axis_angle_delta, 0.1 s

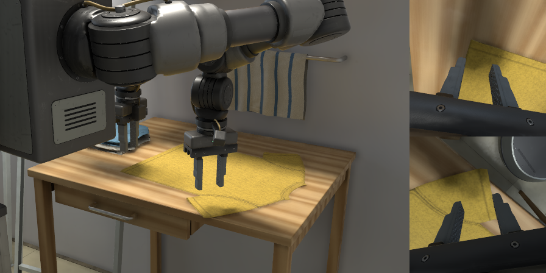R 373 -227 73, 0 0 -100, -85 52 0, 42. L 445 81 79, 0 0 -100, 100 10 0, 35. Base. Camera -522 -806 524, 79 53 -31, 56 -83 3

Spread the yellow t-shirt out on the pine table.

right position: -0.5 0.3 -0.9; rotation: 0.00 0.00 1.00 3.0
left position: -0.7 -0.2 -1.4; rotation: 0.00 0.00 -1.00 4.5
